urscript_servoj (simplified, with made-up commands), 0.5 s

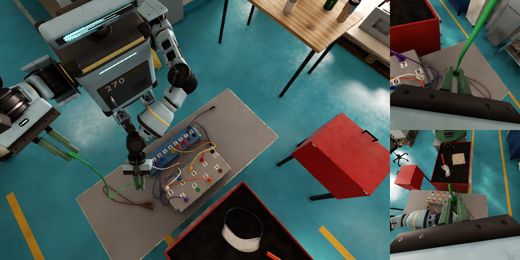R joints 148 49 -87 91 103 -91 30, 451 -263 686, 66 18 -73, 29 -96 2, 11. L joints 104 -12 -111 75 -126 45 -107, 503 -227 237, 57 -45 -69, -63 -78 0, 12. Torso joints 513. Base. Camera 735 -132 1149, -29 26 -92, 63 77 2
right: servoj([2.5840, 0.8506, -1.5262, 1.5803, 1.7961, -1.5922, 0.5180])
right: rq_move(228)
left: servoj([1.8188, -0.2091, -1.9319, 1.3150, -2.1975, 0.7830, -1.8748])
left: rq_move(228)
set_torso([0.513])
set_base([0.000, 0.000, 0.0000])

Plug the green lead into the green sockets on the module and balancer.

right: servoj([2.3966, 0.8681, -1.5910, 1.5875, 1.8089, -1.5237, 0.3830])
right: rq_move(255)
left: servoj([1.8270, -0.0741, -1.9539, 1.2936, -2.1802, 0.8397, -1.8252])
left: rq_move(255)
set_base([0.000, 0.000, 0.0001])
